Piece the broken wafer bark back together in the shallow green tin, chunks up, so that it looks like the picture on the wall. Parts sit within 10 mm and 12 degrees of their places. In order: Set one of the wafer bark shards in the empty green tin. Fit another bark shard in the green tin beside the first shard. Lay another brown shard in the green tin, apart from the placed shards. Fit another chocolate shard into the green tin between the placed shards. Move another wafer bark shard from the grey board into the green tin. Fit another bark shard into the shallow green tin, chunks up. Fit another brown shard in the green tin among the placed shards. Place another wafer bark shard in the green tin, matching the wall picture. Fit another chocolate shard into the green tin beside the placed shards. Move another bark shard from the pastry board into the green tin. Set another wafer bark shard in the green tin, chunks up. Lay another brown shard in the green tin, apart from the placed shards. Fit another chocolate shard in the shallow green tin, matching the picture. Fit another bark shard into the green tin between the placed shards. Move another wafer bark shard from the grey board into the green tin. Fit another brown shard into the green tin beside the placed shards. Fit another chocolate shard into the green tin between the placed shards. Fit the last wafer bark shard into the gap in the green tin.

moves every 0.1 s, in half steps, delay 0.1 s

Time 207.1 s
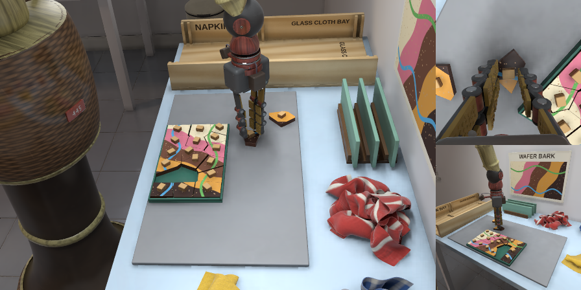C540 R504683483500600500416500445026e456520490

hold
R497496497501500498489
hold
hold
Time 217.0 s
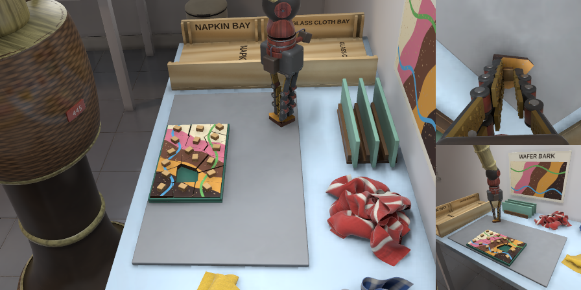C540 R525684500500600500431500573013e463529501

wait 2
R498480499
R497466497
R487456491501504498500
R470458479500508500500
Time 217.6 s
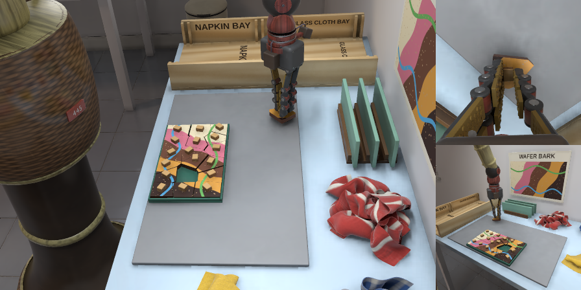C540 R525679500500600500432500573013e461525501

R452464464500514500500
R435472449500518500500
R418484436500524500500
R410492427500528500500
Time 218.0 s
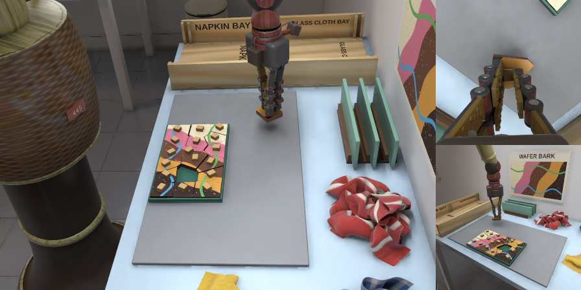C540 R515674492501600500439501580013e457518497

R404498425502530501500
R404498425502528501500
R405498423499528502500
R404498425499530502500
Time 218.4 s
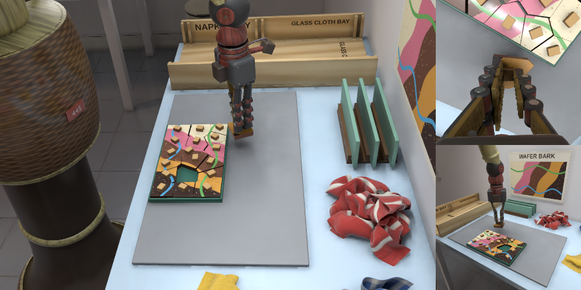C540 R494674474501600501459500591013e447510484

R405498426499530502500
R407496427499528502500
R416498432499526502500
R426498441499522502500
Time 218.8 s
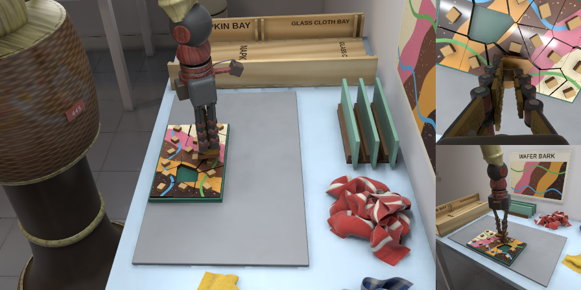C540 R476674460501600501479500598013e439507473

R447506457499516502500
R464512471499510502500
R479522484500506500500
R491524492
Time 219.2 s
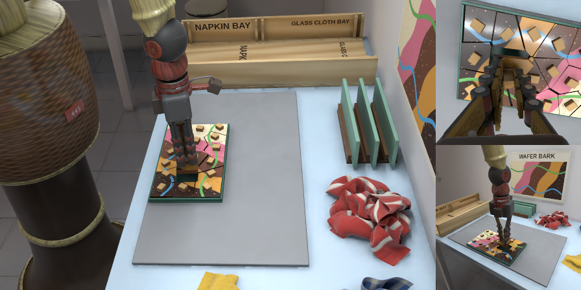C540 R468677453501600501487500599013e437508468

R494516498
hold
hold
hold
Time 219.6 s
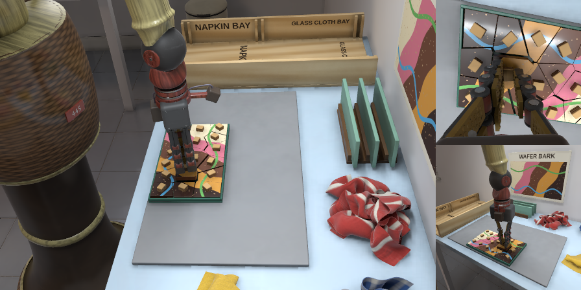C540 R467679452501600500488500599013e437510467

hold
R500502500
R500504500499502502500
R497506500
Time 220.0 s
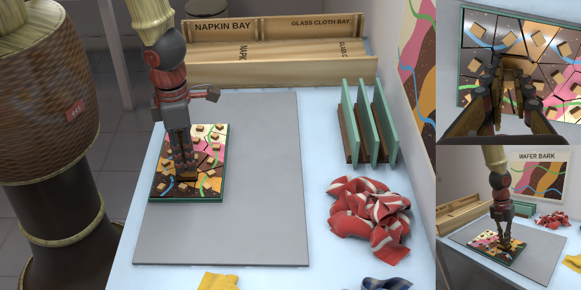C540 R467680453501600500487500599013e438510467

R497506500500500500500
R497508500
R498506499
R498506499
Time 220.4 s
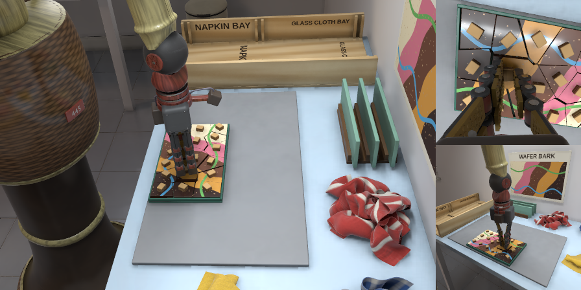C540 R467682453500600500488500599013e439513466

R496504499
R496502499
R497498500
R497498500
hold
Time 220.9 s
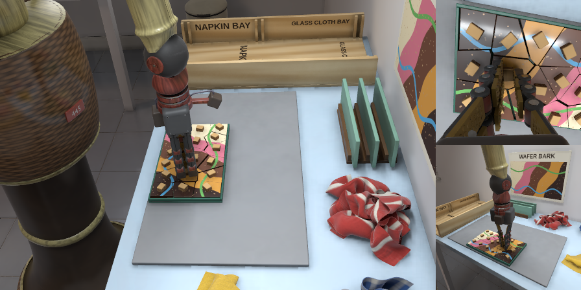C540 R467683453500600500488500599013e439513466

hold
hold
R497498500500500500509
hold
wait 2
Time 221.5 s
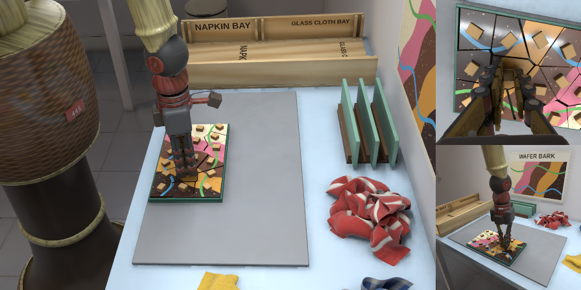C540 R467683453500600500488500599013e439513466

hold
hold
hold
hold
R498490499
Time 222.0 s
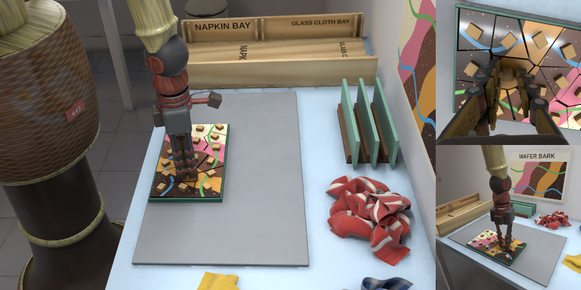C540 R467683453500600500488500599022e440514466

R498478499
R500462500500500500540
R503446505500500500540
R514432512500500500540
